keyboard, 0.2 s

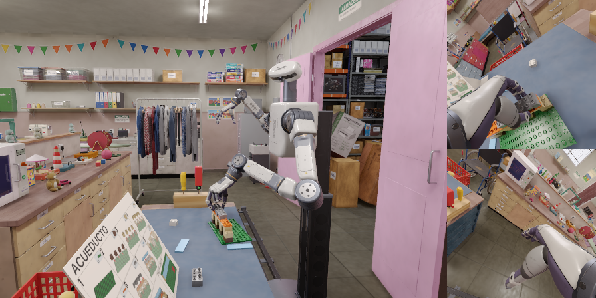R 19 71 1882, 0 100 0, -100 0 -7, 96, tips 15 -12 123, 21 106 124, 4 106 125, -13 107 122, -28 104 102. L -26 415 1167, -1 100 1, 96 1 29, 31, tips 15 -23 124, 24 -69 126, 7 -70 125, -10 -42 56, -22 -42 51. Base. Camera 522, 0 13 99, 100 0 0

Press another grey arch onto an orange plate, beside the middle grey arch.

L> r10 z6 thumb 0 1 0
